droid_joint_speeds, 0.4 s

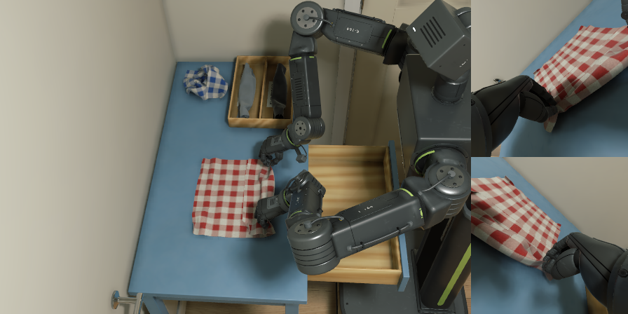R joints 98 25 -135 121 -149 70 -54, 464 -97 817, 7 0 -100, 99 -10 7, 0, tips 14 37 102, 17 48 104, 4 47 104, -11 44 102, -23 46 92. L joints 92 32 -127 121 27 -69 115, 465 94 818, 6 0 -100, -100 0 -6, 0, tips 14 -35 103, 17 -46 105, 4 -47 105, -11 -41 103, -23 -43 92. Torso joints 695. Base. Camera 384 885 2154, 11 -60 -79, -99 -9 -8

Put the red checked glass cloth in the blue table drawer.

[-0.08, -0.01, -0.02, 0.02, -0.06, 0.04, 0.06, 1.00, 0.000, 0.000, 0.000, 0.000, 0.000, 0.000, 0.000, 0.000, 0.000, 0.000, 0.000, 0.000, 0.000, 0.000, 0.000, -0.09, -0.02, -0.01, 0.02, -0.05, -0.07, 0.04, 1.00, 0.000, 0.000, 0.000, 0.000, 0.000, 0.000, 0.000, 0.000, 0.000, 0.000, 0.000, 0.000, 0.000, 0.000, 0.000, 0.005, 0.000, 0.000, 0.000]
